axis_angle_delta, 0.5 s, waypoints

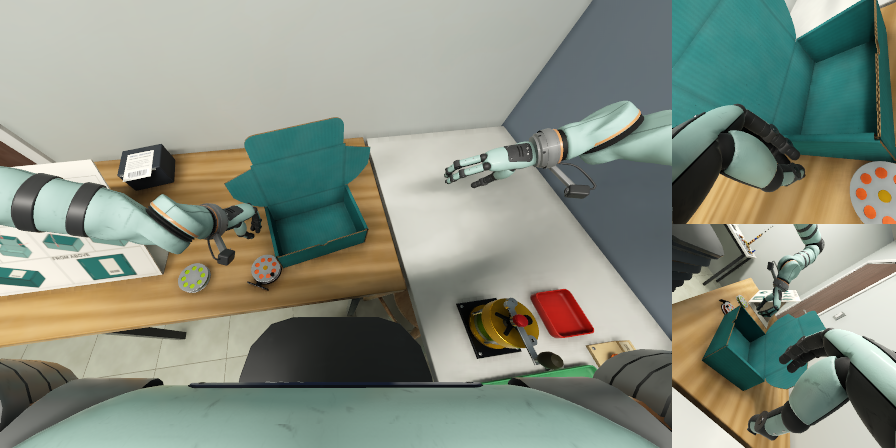R 435 -267 220, 19 38 -91, -7 93 37, 61, tips 13 2 104, 18 76 105, 3 76 105. L 375 194 111, 0 0 -100, -90 43 0, 5, tips 13 -29 105, 18 -46 106, 4 -46 105. Base. Head 0 53. Camera 125 -1 581, 50 0 -87, 0 -100 0

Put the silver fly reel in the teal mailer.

right position: 0.0 0.1 0.0; gripper: 6.1; thumb: 0.0 0.0 0.0; index: 0.0 0.0 0.0; middle: 0.0 0.0 0.0
left position: -2.5 -0.5 -2.3; rotation: 0.00 0.00 -1.00 38.8; gripper: 6.7; thumb: 0.0 3.3 0.0; index: 0.0 -3.6 -0.1; middle: 0.0 -3.5 0.0
base: 0.0 0.0 0.0
